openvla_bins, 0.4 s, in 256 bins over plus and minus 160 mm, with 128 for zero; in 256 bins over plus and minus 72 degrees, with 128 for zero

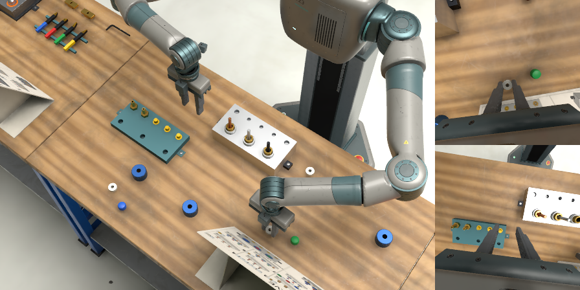R -78 -124 1858, 4 50 87, 78 52 -34, 48. L 159 254 1787, 4 50 86, 76 54 -35, 25. Base. Camera 1701, -4 -50 -86

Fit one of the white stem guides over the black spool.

128 128 128 128 128 128 95 128 120 121 128 128 128 30 128 128 128
